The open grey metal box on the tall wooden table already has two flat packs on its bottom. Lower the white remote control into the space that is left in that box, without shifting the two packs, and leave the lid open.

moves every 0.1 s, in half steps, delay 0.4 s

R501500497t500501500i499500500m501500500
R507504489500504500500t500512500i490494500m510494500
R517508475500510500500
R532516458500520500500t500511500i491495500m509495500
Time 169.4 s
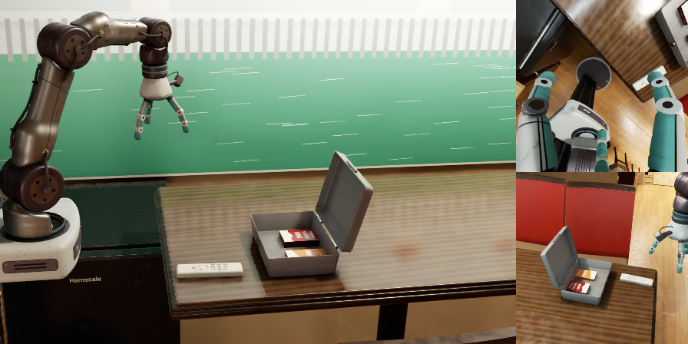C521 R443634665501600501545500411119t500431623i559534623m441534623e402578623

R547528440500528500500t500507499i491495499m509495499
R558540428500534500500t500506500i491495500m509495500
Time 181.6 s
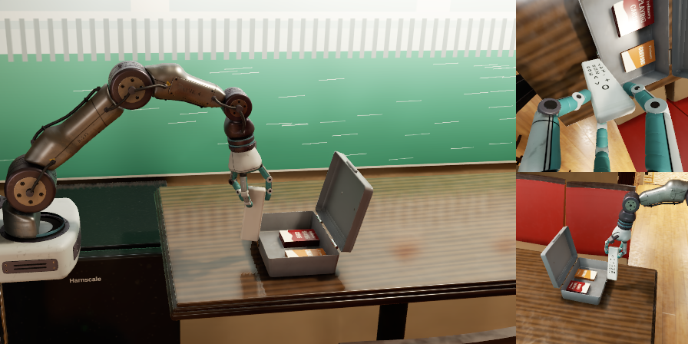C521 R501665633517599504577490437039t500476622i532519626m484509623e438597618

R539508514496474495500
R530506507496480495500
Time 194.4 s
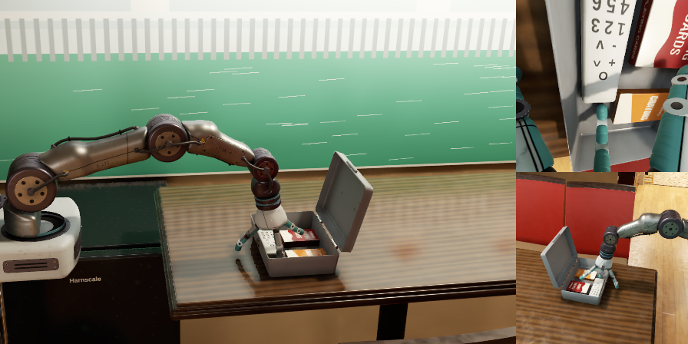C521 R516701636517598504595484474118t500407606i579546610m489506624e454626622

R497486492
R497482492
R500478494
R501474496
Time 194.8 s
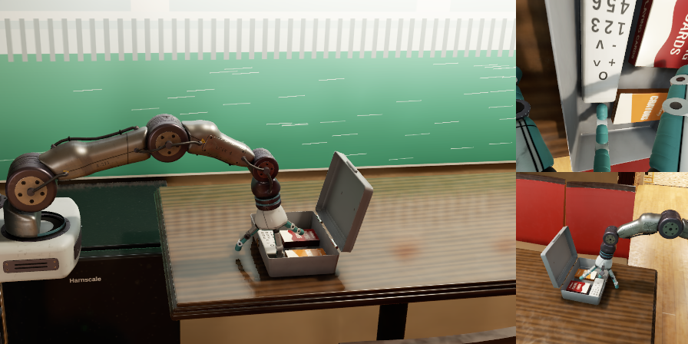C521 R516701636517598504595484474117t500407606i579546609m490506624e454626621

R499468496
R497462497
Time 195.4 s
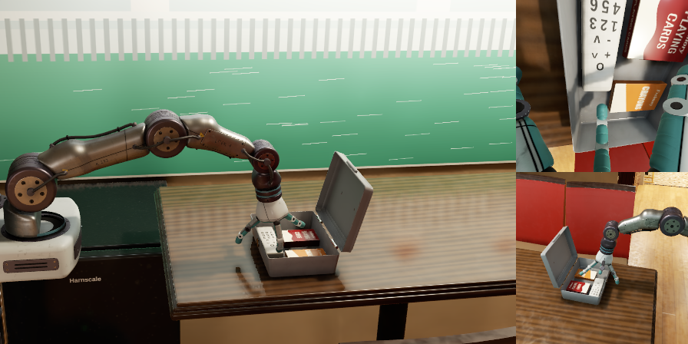C521 R517695636517598504595484474118t500407606i580546609m490506624e453623621

R496458501
R496476499
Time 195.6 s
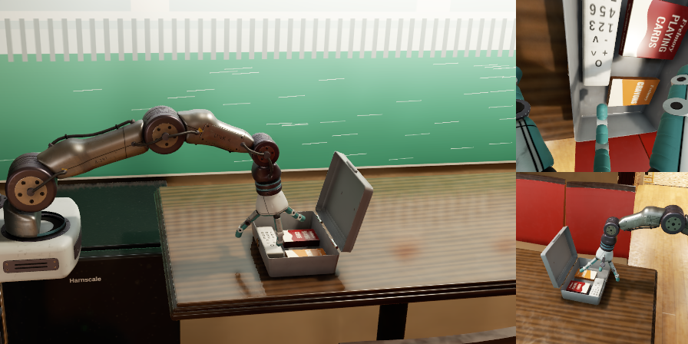C521 R516689636517598504595484474118t500407606i580546609m490506624e452620621

hold
hold
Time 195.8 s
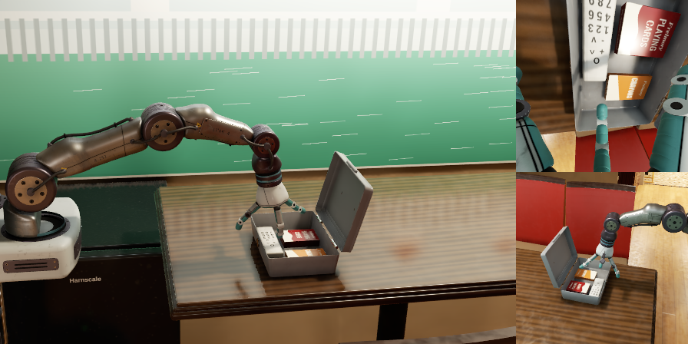C521 R517685636517598504595484474118t500407606i580546609m490506624e451619621

hold
hold
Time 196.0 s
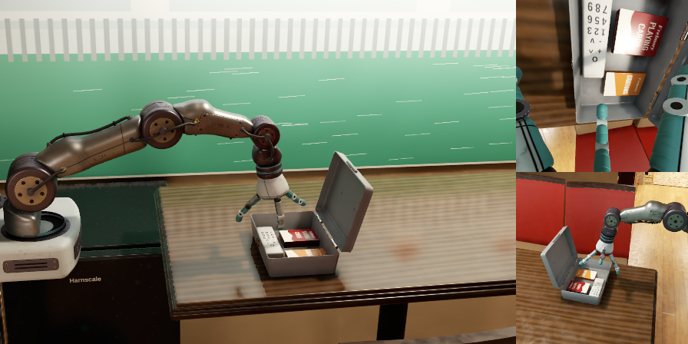C521 R516680636517598504595484474118t500407606i580546609m490506624e451618621

R497478497502500493500t500510508i485491510m484509503
R494456496504500486500t500525517i480488514m450529500
R487434494505500477500
R480426492508500472500
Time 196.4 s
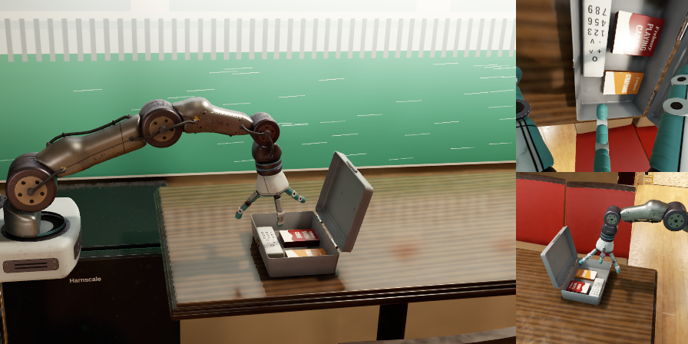C521 R516680636517598504595484474118t500407606i580546609m490506624e451618621

R470424491508500468500
R463428489508500466500
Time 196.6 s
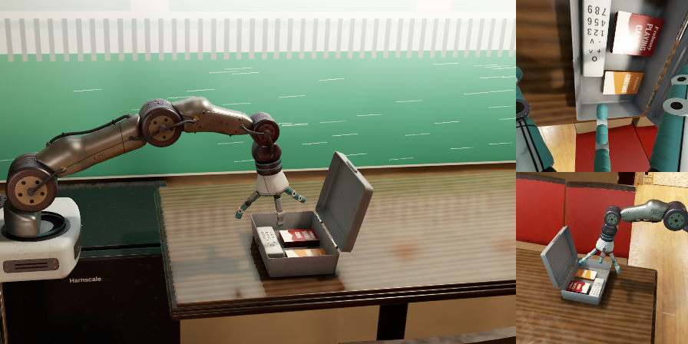C521 R516677636520598505595481474115t500411610i574543614m484509625e448612620

R456436487509500465500
R453446486509500465500
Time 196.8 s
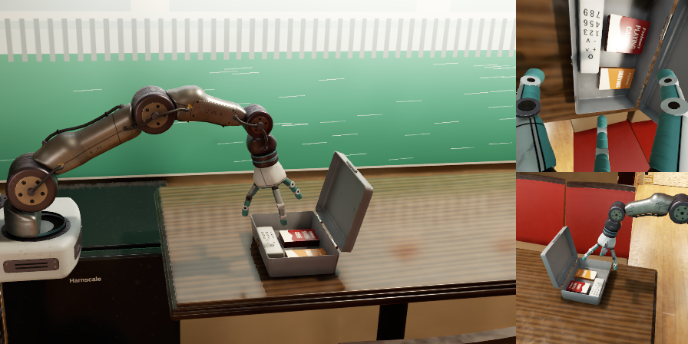C521 R515670636529595507593474474119t500428622i562536622m449529627e442602619

R453458486508500468500
R456466487507500470500
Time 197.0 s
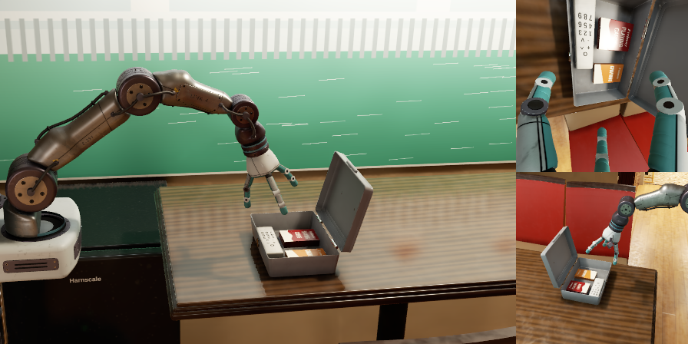C521 R512662635540591509589463473119t500431623i560535623m441534624e433592617

R465476489505500477500
R474486492504500486500
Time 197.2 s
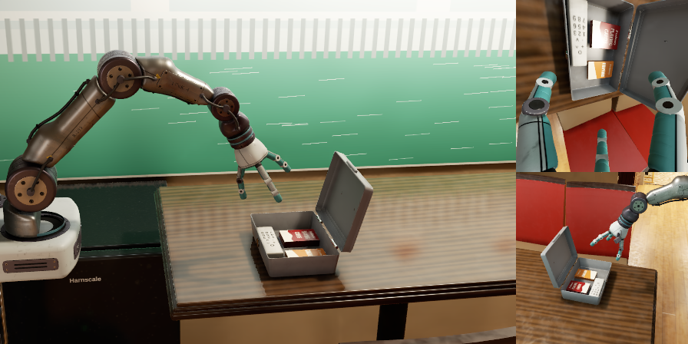C521 R509657635549586511585455472119t500432623i560535623m441534624e429588616

R487494494502500493500
hold
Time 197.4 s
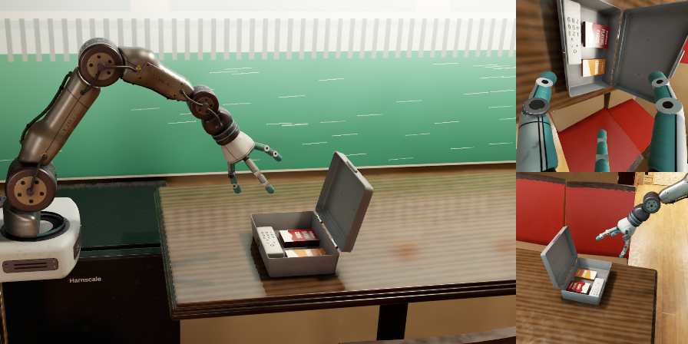C521 R505652634560579514579446470119t500432623i560535623m440534624e420583614

hold
hold
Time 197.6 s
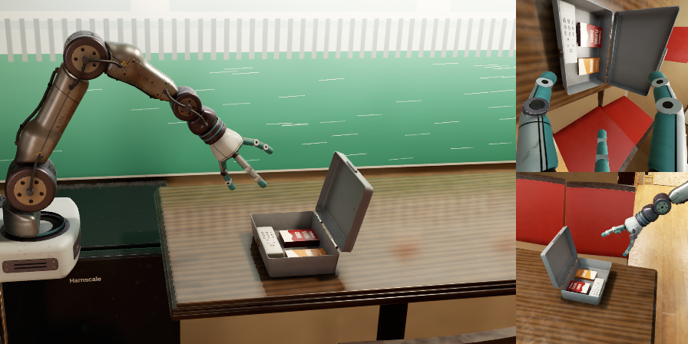C521 R501649633567573516573440469119t500432623i560535623m440534624e414580612

hold
hold
